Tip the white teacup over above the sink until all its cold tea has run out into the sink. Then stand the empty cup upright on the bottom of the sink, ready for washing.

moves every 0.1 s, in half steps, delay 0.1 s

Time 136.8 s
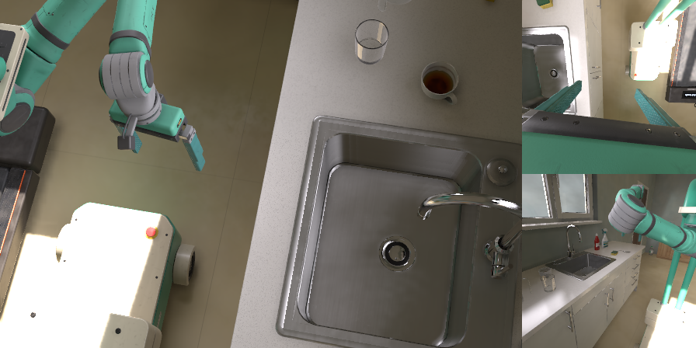C571 R429842378506599486406511533128e415801479

hold
R507502505500498500500
R520506510498492498500
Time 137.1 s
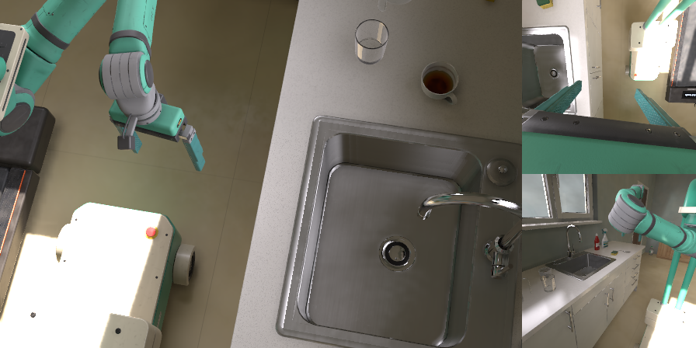C571 R430842378506599486406511532128e415802480

R543514522493484497500
R566520534489478498500
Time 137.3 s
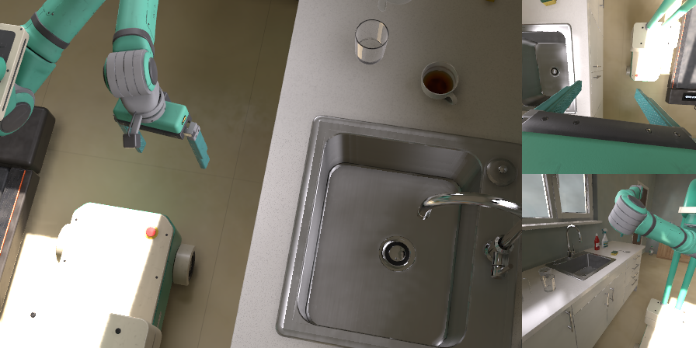C571 R434844380508598485404512527128e414804482

R582524543489472496500
R591528549489468494500
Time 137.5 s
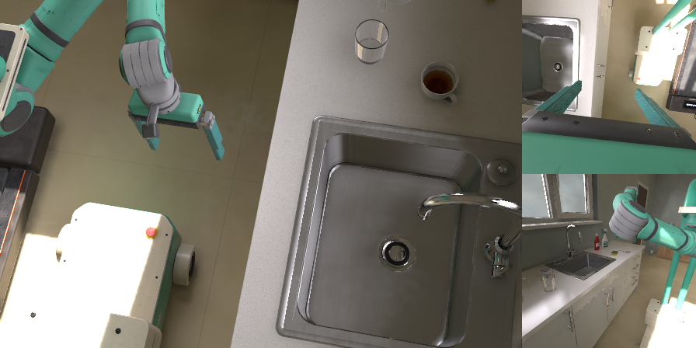C571 R443846385510598481402514517128e411808486

R596528552487468495500
R596528554487468495500
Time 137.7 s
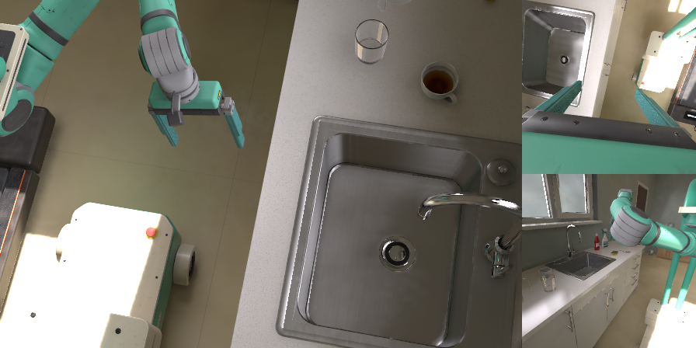C571 R453849390514597478401516504128e408813491

R596528554489468494500e483548526
R596528554489468494500
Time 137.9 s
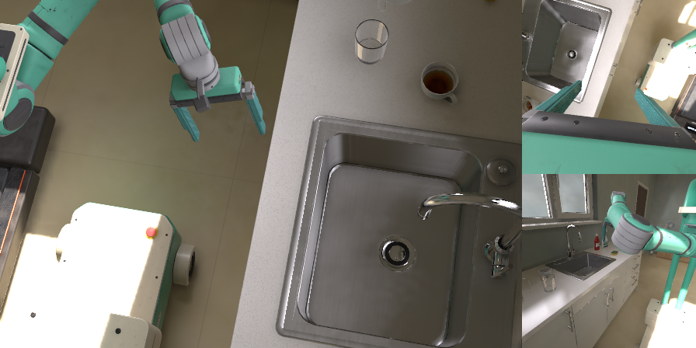C571 R463852396519595476402517492128e407818493

R599528556489468494500
R597526556489470494500
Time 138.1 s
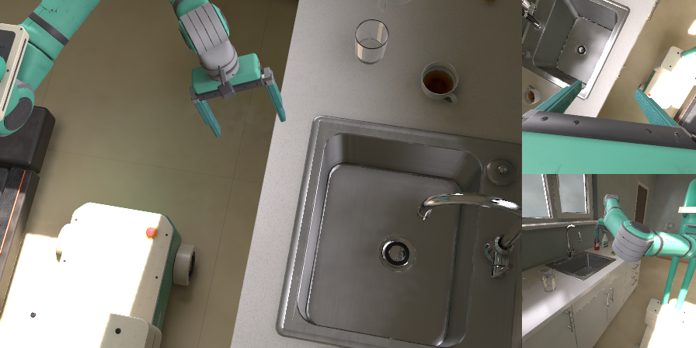C571 R474856402523594474404518480128e405823495

R596526554489470494500
R597526556489470494500
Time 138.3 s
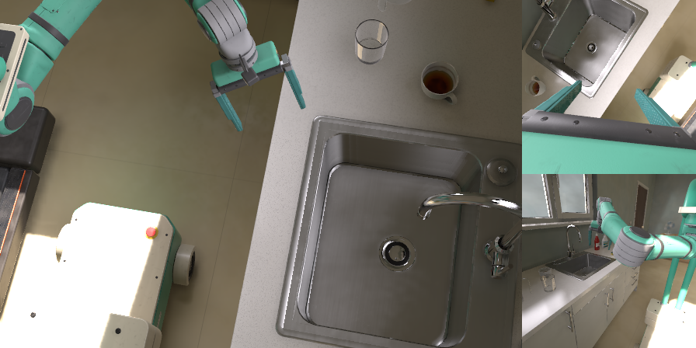C571 R484859408527592473407518468128e405826496

R597528556489470494500
R597528556489468494500
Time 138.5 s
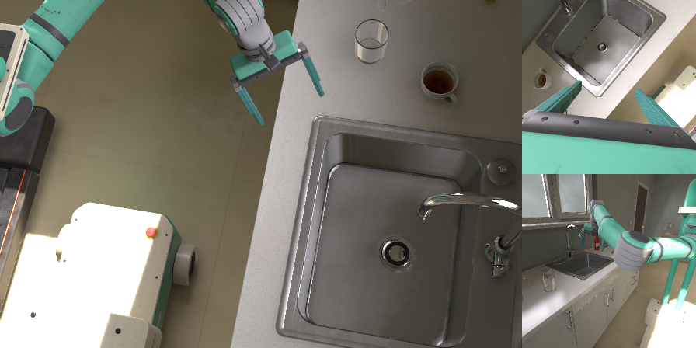C571 R494862414531591472411518458128e405829496

R596528554489468494500e509536496
R597528556489470494500
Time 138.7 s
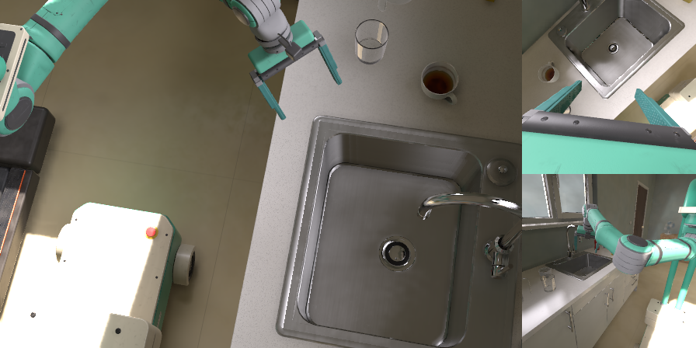C571 R505865420536589472417517447128e406833496

R597528556489470494500
R596528554489468494500
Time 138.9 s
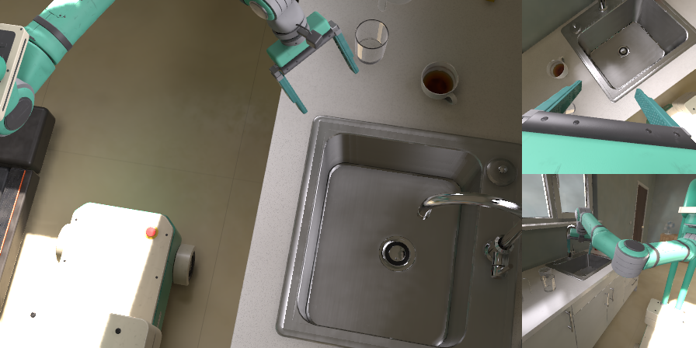C571 R515868427540587472424515437128e408836494

R598530552488468492500
R598532554488468492500
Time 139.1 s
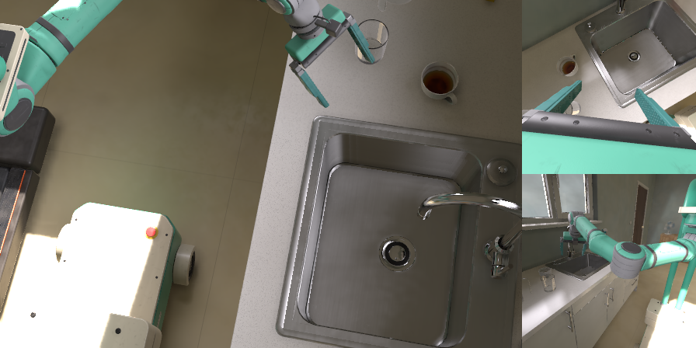C571 R525871432545585473432513428128e410839493

R598534552489468494500
R598536550489466494500
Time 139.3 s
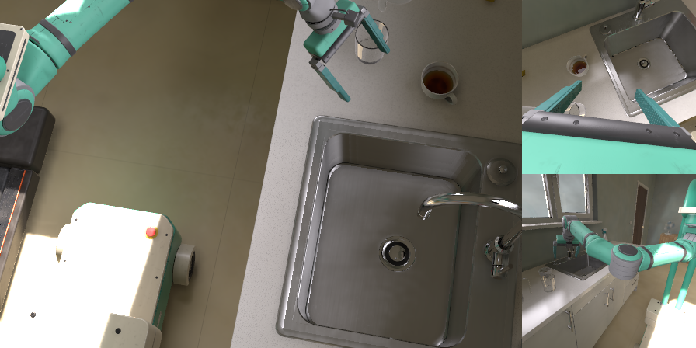C571 R535875438549583475441511420128e413841490

R599540546486466493500
R598542544486466493500
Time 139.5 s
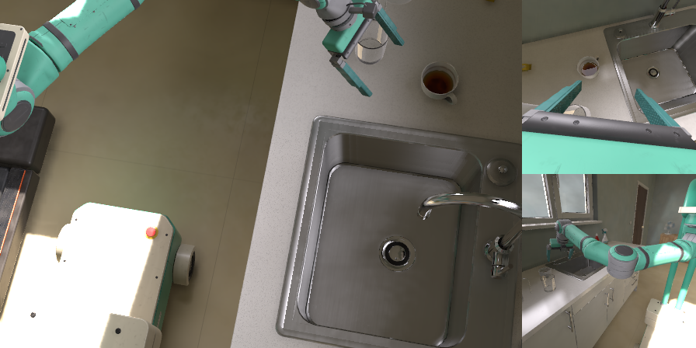C571 R546880443554581477451508413128e417843486

R595546534489466494500
R586550524489466494500
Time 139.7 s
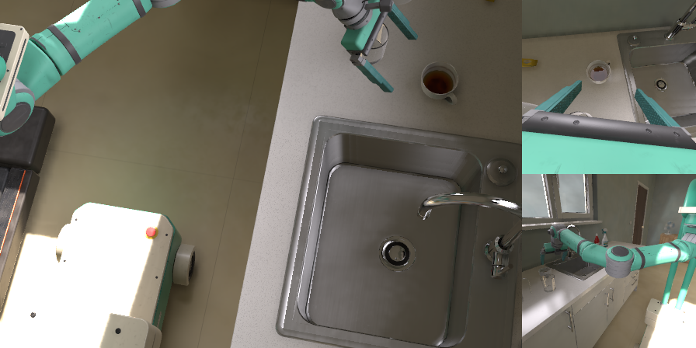C571 R556885448557579480462504407128e422846480

R568544513491472494500
R544532506495482495500
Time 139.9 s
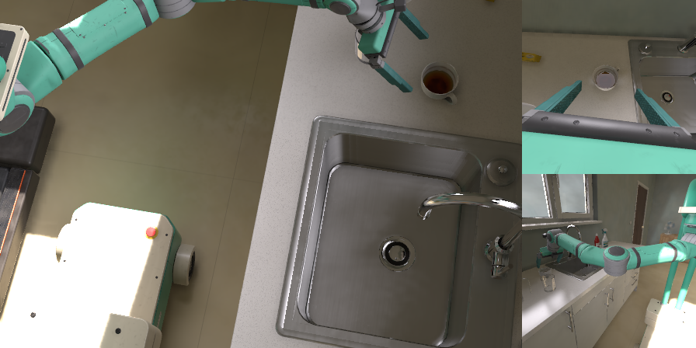C571 R563890449561578483472501404128e425848476

R522516498
R509504496500498498500
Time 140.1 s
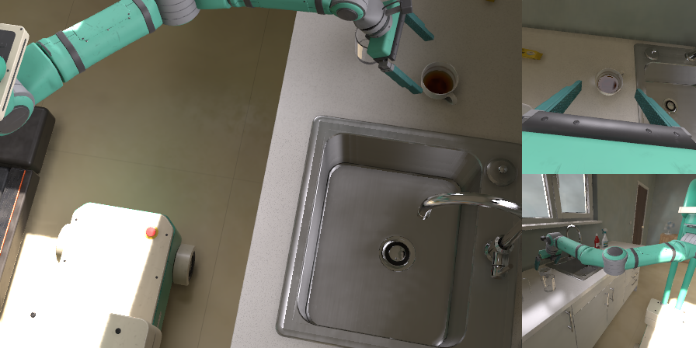C571 R566893449562577484475500403128e427849473

R502498500
hold
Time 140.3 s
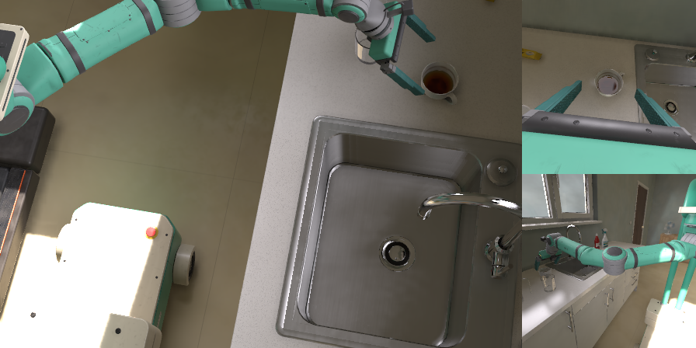C571 R566893449562577484476500403128e427849473

hold
hold
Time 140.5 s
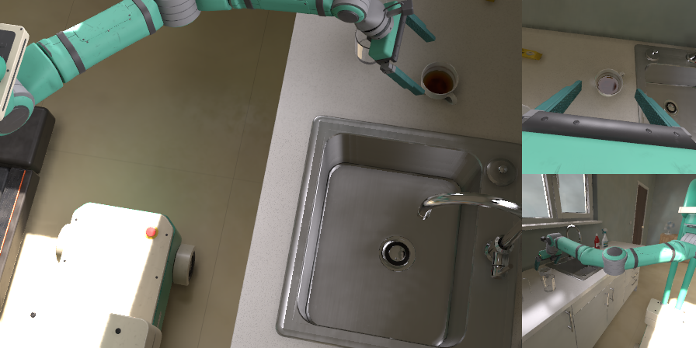C571 R566893449562577485476500403128e427849474

R508510498
R518522496500502498500
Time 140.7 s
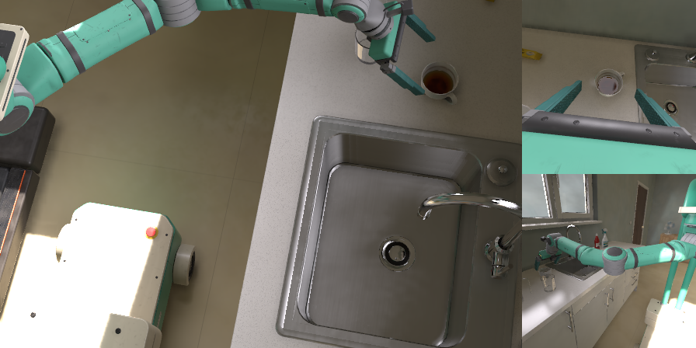C571 R567893449562577485476500403128e427849473

R531540492500506498500
R539550490500506498500
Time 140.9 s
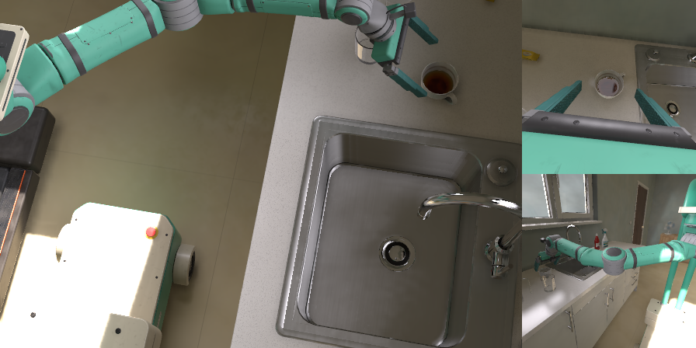C571 R570897449562576483474500404128e429851469

R542554486500504498500
R538548488
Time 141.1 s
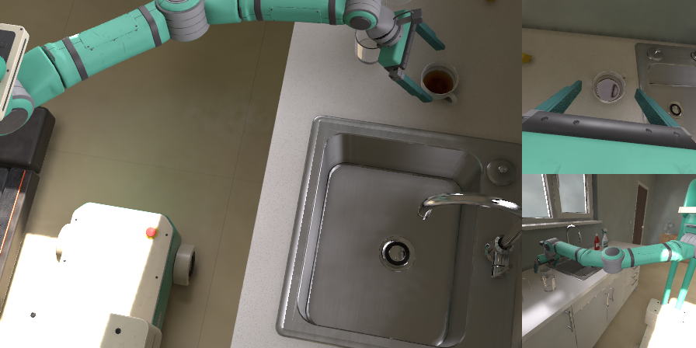C571 R574903447562576482472500404128e433852463

R531536492
R522524496
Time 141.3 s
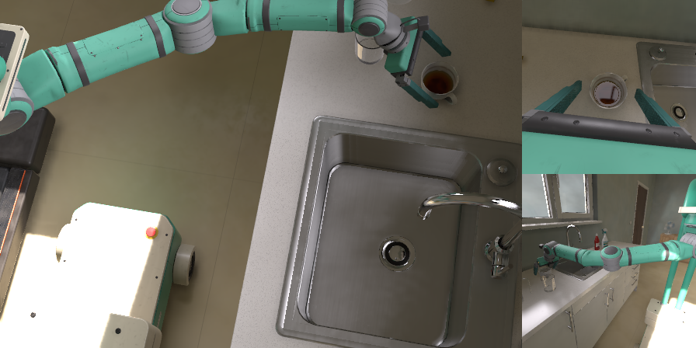C571 R578908446563576481472500404128e437853456

R510512498
hold
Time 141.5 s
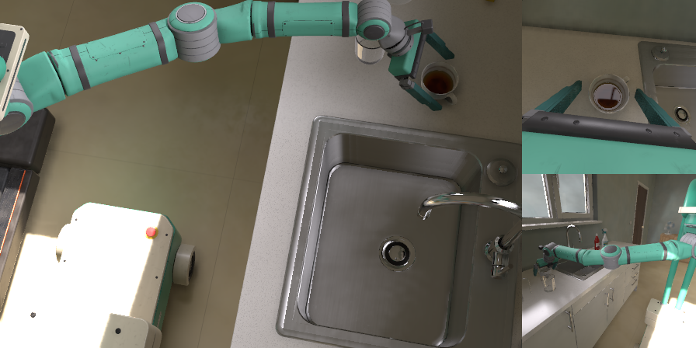C571 R579909446563576481472500404128e438853453

R500498502500500500500
R500500500500500500460
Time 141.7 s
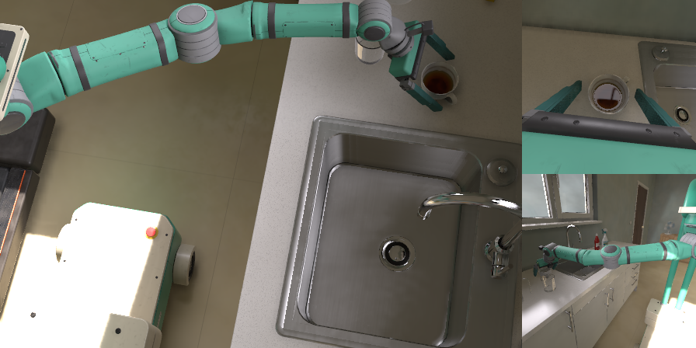C571 R579909446563576482472500404128e438853453

R500500500500500500460
R500500502500500500460
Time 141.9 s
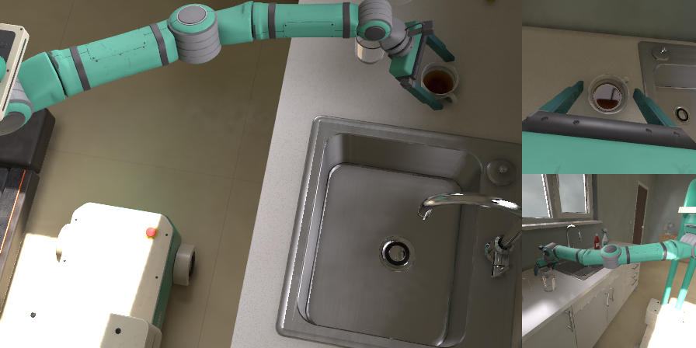C571 R579909446563576482472500404090e438853453

R502500500500500500460
R500500500500500500490
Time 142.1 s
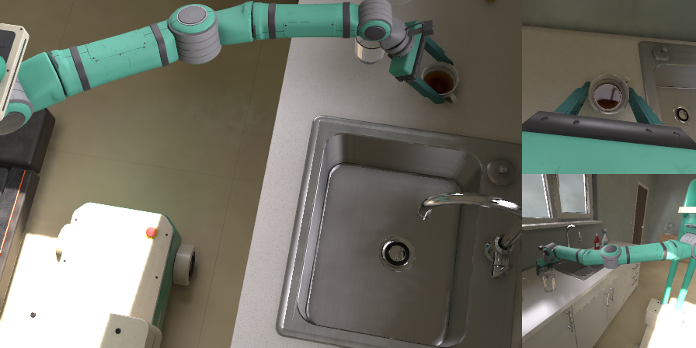C571 R580909446563576482472500404087e438853452

R500500500500500500490
R500500500500500500490
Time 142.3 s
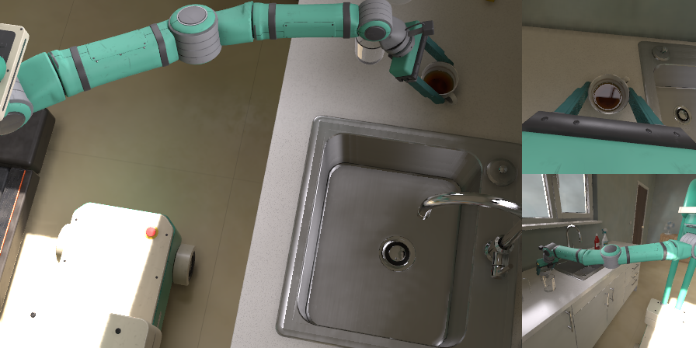C571 R580909446563576482472500404087e438853452

hold
hold
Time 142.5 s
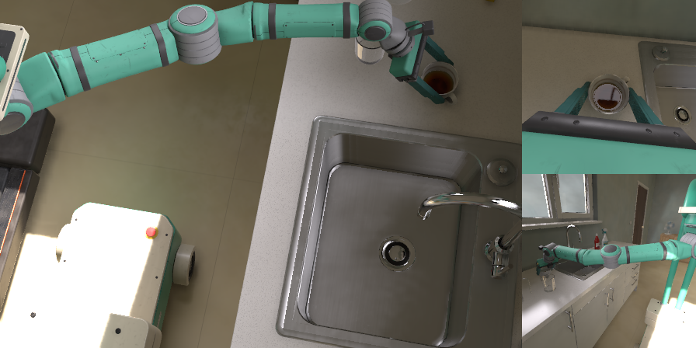C571 R580909446563576482472500404087e438853452

hold
hold
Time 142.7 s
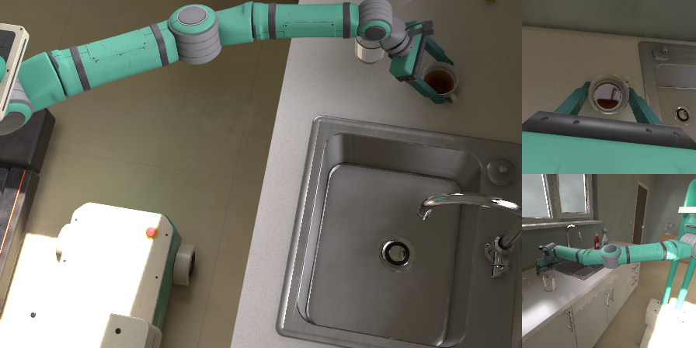C571 R580909446563576482472500404087e438853452

R500490498
R497480495500502500500
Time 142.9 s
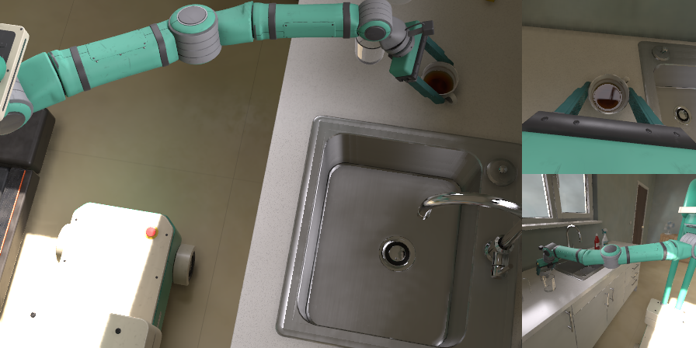C571 R580909446563576482472500404087e438853452

R488464480500506500500
R478456462500510500500
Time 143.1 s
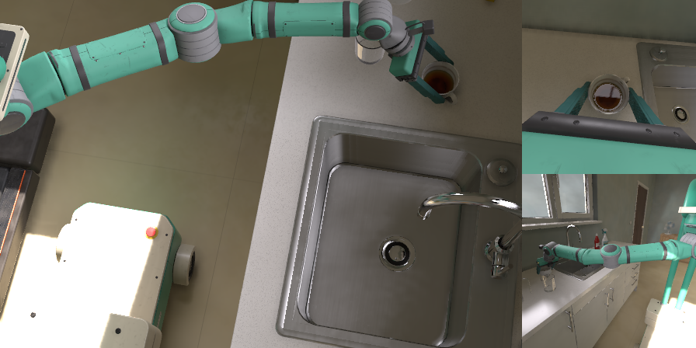C571 R578906444562576481470500405087e437852455

R467458439500514500500
R458468421498520500500e477512537
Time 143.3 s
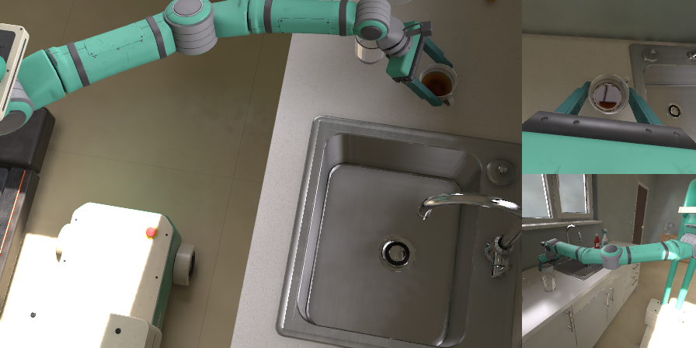C571 R575901438561576478466501406087e435851460

R452478412498522500500
R451486410500524500500
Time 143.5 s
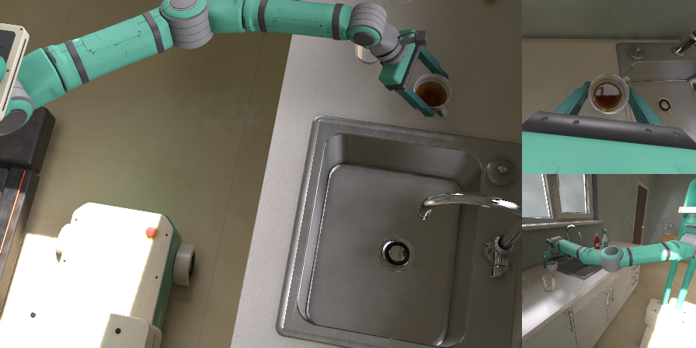C571 R570899428559576473458500409087e433853463

R451494406500524500500
R449500406498522500500
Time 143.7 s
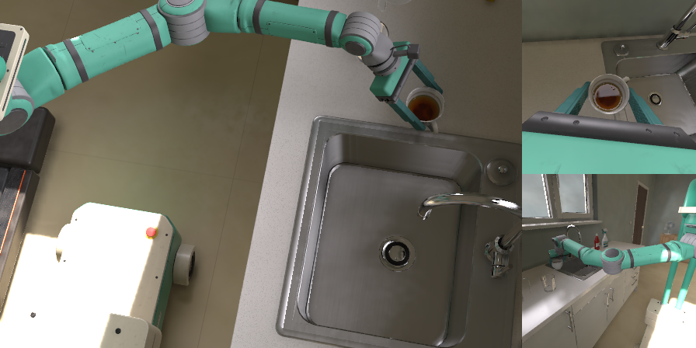C571 R565898418557576469451501413087e431854465

R449504408498522500500
R451508410498522500500
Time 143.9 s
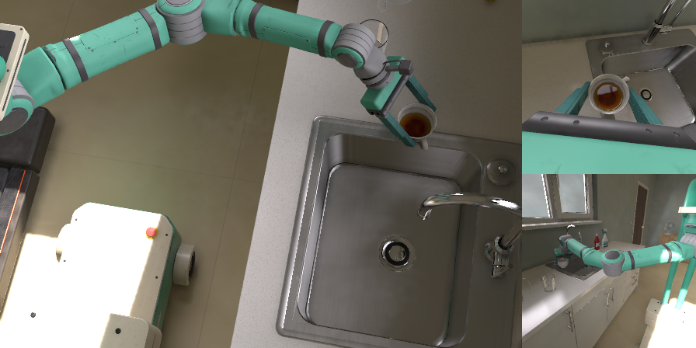C571 R560898409554576464444501417087e430856466

R458514421498520500500
R465516438500516500500
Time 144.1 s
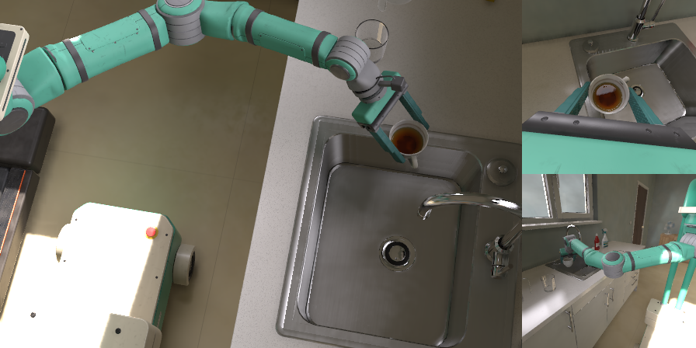C571 R555900400552576460438500421087e430858466

R477512458500512500500
R487506474
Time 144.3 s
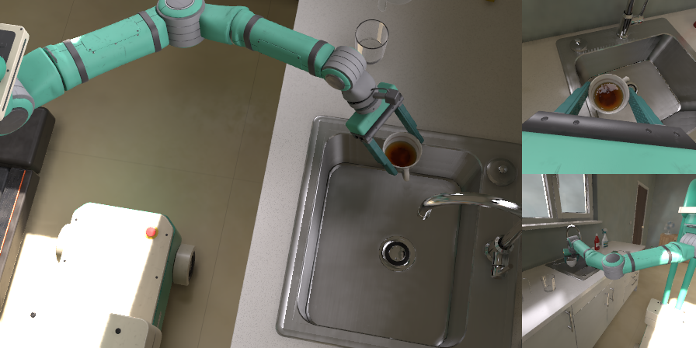C571 R552901395550576458435501424087e430859466

R494502489
R497500496
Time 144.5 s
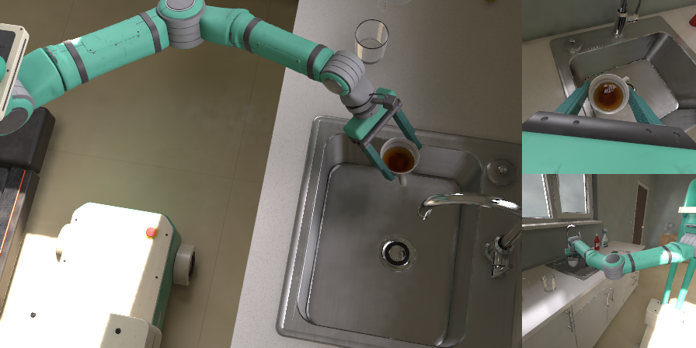C571 R551902393549576457434500425087e430860466

hold
hold
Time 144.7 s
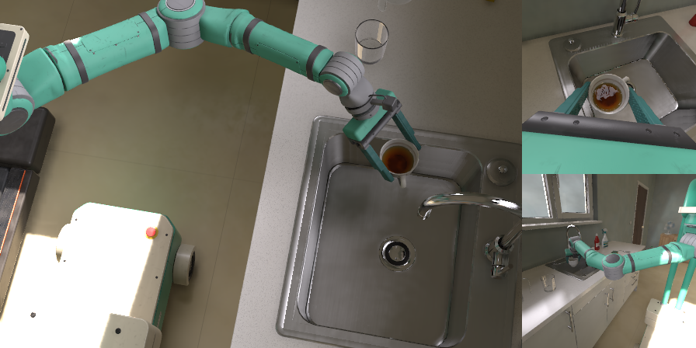C571 R551902393549576457434500425087e430860466

hold
hold
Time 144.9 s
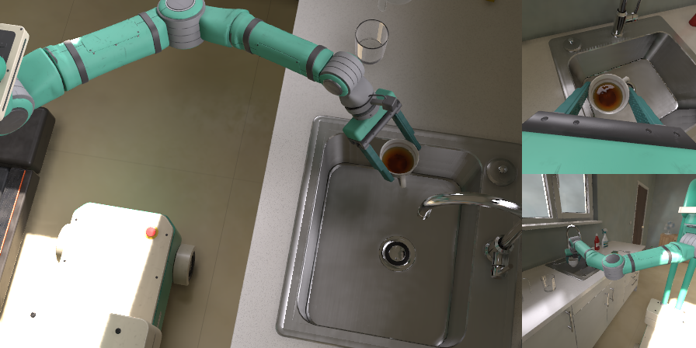C571 R551902393549576457434500425087e430860466

R498500500504502501500
R496502499509506502500
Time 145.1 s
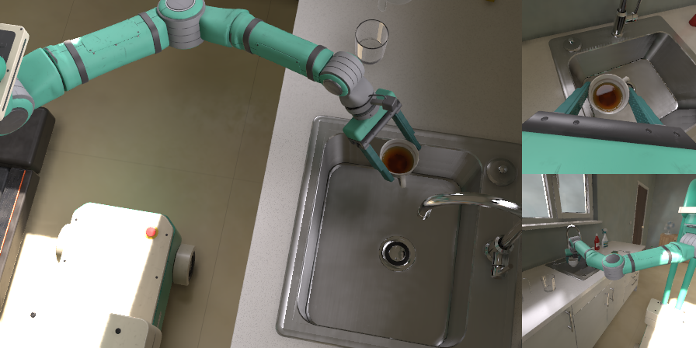C571 R551902393549576458434501425087e430859466

R493506497517510505500
R491510498525512505500
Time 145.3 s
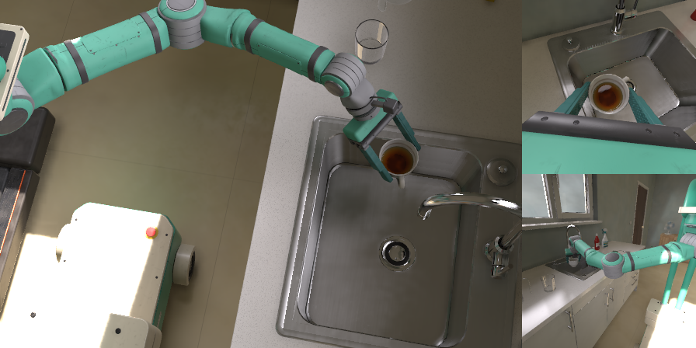C571 R551903393546579460431504428087e431857464

R489510498532512506500
R489508498534514506500
